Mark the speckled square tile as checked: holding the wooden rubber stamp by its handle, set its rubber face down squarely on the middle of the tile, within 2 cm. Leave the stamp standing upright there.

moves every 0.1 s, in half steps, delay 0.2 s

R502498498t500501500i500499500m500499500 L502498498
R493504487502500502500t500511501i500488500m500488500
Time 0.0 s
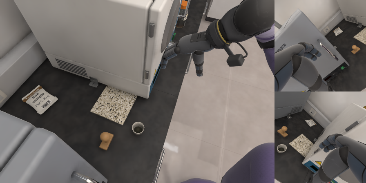C557 R533592329500600500407500536083t517489604i526592607m507592607e610585358 L500570240501600500593499464082t517511604i526408607m507408607e513550160

R481516470504500504500
R464530453505502507500i500490500m500490500
R451542443507502511500t500505500
R441548443507502513500t500507501i500497500
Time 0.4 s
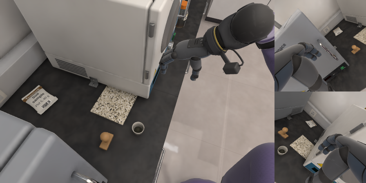C557 R528596324497600503407497536065t517499605i526580607m507580607e605585357 L500570240501600499593499464082t517511604i526408607m507408607e513550160

R435552446509502515500t500516501i500491500m500495500
R428554449511502517500t500500501i500499500m500499500
R424554453513502517500t500496500e428512476
R424552457513504517500t500493499
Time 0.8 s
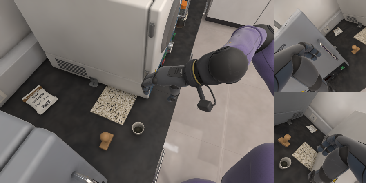C557 R513607312487599509408484537050t517509607i526575607m507575607e591588354 L500570240501600499593499464082t517511604i526408607m507408607e513550160

R424552457512502519500
R424554457510502519500
R424554455511502517500
R429548458509502515500
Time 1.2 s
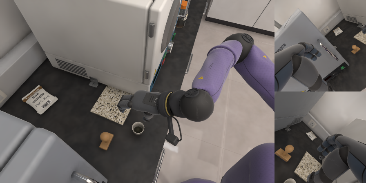C557 R495620303474595518412469537059t517503606i526578607m507578607e575592347 L500570240501600499593499464082t517511604i526408607m507408607e513550160

R437542460507502513500e444524455
R453534470505502509500e457516462
R468524477503500506500
R481514486
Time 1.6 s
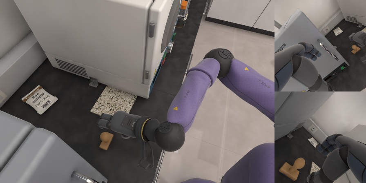C557 R481630295466591524416459536060t517503606i526578607m507578607e563598337 L500570240501600499593499464082t517511604i526408607m507408607e513550160

R494504495502500502500
hold
hold
hold
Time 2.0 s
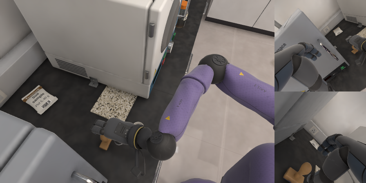C557 R478632294465590525417457536060t517503606i526578607m507578607e561599335 L500570240501600499593499464082t517511604i526408607m507408607e513550160

hold
R502496498
R502494498
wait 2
R502500500t500502500i500499500m500499500
R496516504t500506500i500495500m500495500
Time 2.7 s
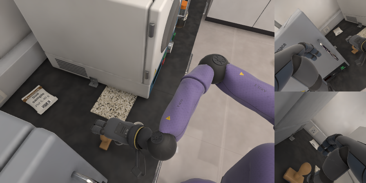C557 R478631294465590525417457536060t517503606i526578607m507578607e561599335 L500570240501600499593499464082t517511604i526408607m507408607e513550160

R489532509500500498500
R487540511t500505500i500495500m500495500
R487540511t500504500i500495500m500495500
R491532509t500504500i500495500m500495500
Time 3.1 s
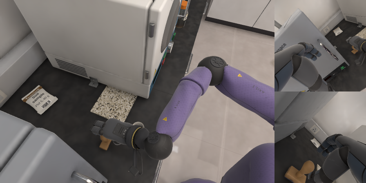C557 R476638295466591525416458536049t517508606i526573607m507573607e560603335 L500570240501600499593499464082t517511604i526408607m507408607e513550160

R493524505t500504500i500495500m500495500e498510498
R496514504t500504500i500495500m500495500
R498508502t500504500i500495500m500495500
Rt500504500i500494500m500494500
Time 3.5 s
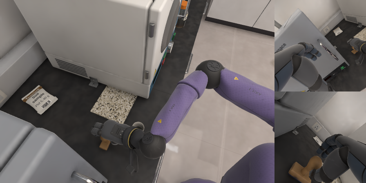C557 R474644297465590525416458536039t517512606i526567607m507567607e560605335 L500570240501600499593499464082t517511604i526408607m507408607e513550160

Rt500504500i500494500m500494500
Rt500504500i500494500m500494500
Rt500504500i500494500m500494500
Rt500499500i500499500m500494500
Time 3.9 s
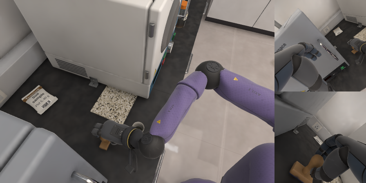C557 R474645297465590525416458536028t517516606i526560607m507560607e560606334 L500570240501600499593499464082t517511604i526408607m507408607e513550160

Rm500494500
R500498500m500493499
hold
R502496500
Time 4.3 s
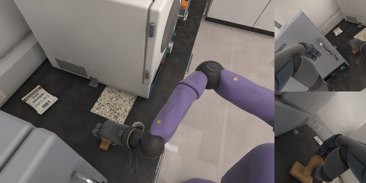C557 R474644297465590525417458536027t516514606i526557607m507557607e560606334 L500570240501600499593499464082t517511604i526408607m507408607e513550160

R504480502
R503462508
R507454535500502502500m500494500
R510454563t501506499i500497499m500498499e535476533
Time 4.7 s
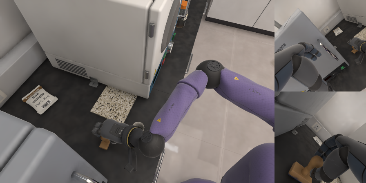C557 R474641298465591525416458536027t516514606i526556607m507556607e561604335 L499570240501600499593499464082t517511604i526408607m507408607e513550160

R512468587500504500500t501513498i500493497m500495498e545480540
R515480600502506500500t502519496i500489495m500493497e549492540
R515492606502506500500t502520496i500488495e551502539
R513494604500506502500i500488495m500493498e547502532
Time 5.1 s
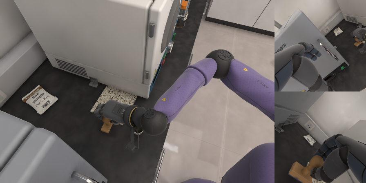C557 R476634316466590526418458538023t515516605i526555606m507555606e570600344 L500570240501600499593499464082t517511604i526408607m507408607e513550160

R512506589t504519496e540506526
R510518569502502500500
R504524541502502500500t505519496
R503524514
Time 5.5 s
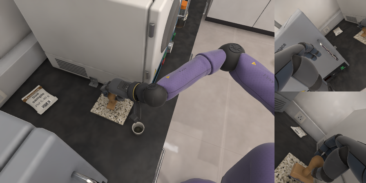C557 R478636336466590528419457540022t514516605i526554606m507554606e580601350 L500570240501600499593499464082t517511604i526408607m507408607e513550160

R502512502
R502502498
hold
hold
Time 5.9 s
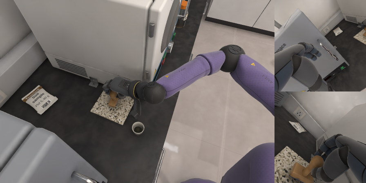C557 R478640338466590528420457541022t514516605i526554606m507554606e581603350 L500570240501600499593499464082t517511604i526408607m507408607e513550160

hold
Rt506519496
hold
R500496496
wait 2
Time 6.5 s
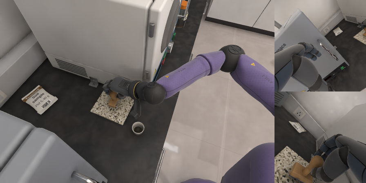C557 R478640338466590528419457541023t515516606i526554606m507554606e580603350 L500570240501600499593499464082t517511604i526408607m507408607e513550160

hold
R502498498500502500500
R502502496500506500500
R500506496500508500500
R498506496500508500500
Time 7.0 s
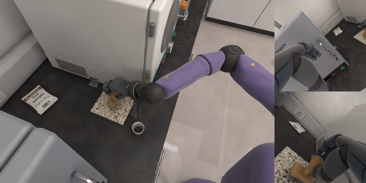C557 R478640338466590528420457542023t515516606i526554606m507554606e580604350 L500570240501600499593499464082t517511604i526408607m507408607e513550160

R500504498500508500500
R502506498
R502506498t506520496
R500506498
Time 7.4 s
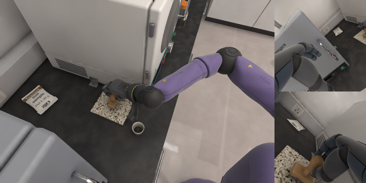C557 R477642337468590530423457546023t515516606i526554606m507554606e578605349 L500570240501600499593499464082t517511604i526408607m507408607e513550160

hold
hold
Rt505514497i500491497m500494498
Rt502505499i500497499m500498499
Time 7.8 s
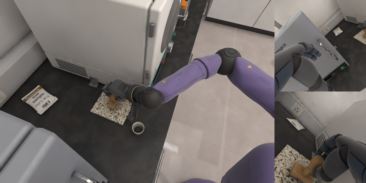C557 R477643337468590530423457547022t515517606i526555607m507555607e578605349 L500570240501600499593499464082t517511604i526408607m507408607e513550160

R502502498t500499500i500501500m500501500
Rt500497500i500503500m500503500
Rt500495500i500505500m500504500
R504498498t501484500i500520499m500517500
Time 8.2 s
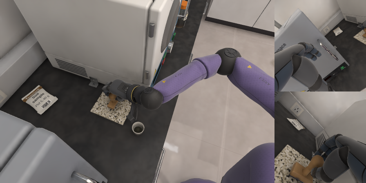C557 R477643337468590530423457546026t515516605i526557607m507557607e578605349 L500570240501600499593499464082t517511604i526408607m507408607e513550160

R507488495i500521499m500519500
R509476491t501492500i500515499
R518458483t501499500e504478502
R528442478i500502500m500502500e508470505
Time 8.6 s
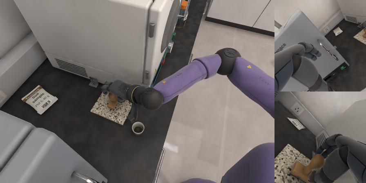C557 R478642337468590530423457546057t516502606i526575607m507575607e578605349 L500570240501600499593499464082t517511604i526408607m507408607e513550160

R539426471e513468507
R545422466e515468507
R541434470e514470505
R532454477
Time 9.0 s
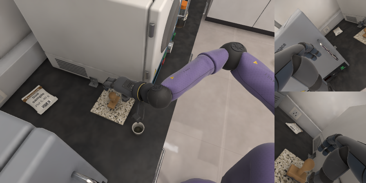C557 R485629332468590530423457546060t516502606i526578607m507578607e582597351 L500570240501600499593499464082t517511604i526408607m507408607e513550160

R517476485
hold
hold
hold
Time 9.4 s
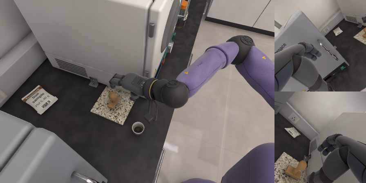C557 R490621328468590530423457546060t517502606i526578607m507578607e583595351 L500570240501600499593499464082t517511604i526408607m507408607e513550160

R502496498
hold
hold
hold
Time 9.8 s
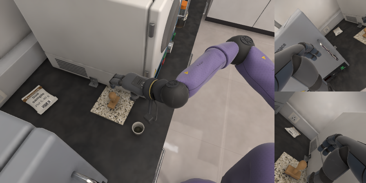C557 R490621328468590530422457546060t517502606i526578607m507578607e583595351 L500570240501600499593499464082t517511604i526408607m507408607e513550160

hold
hold
hold
hold
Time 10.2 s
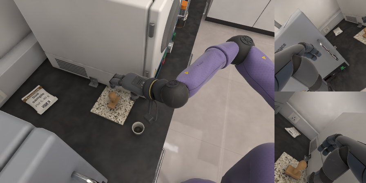C557 R490621328468590530422457546060t517502606i526578607m507578607e583594351 L500570240501600499593499464082t517511604i526408607m507408607e513550160

done
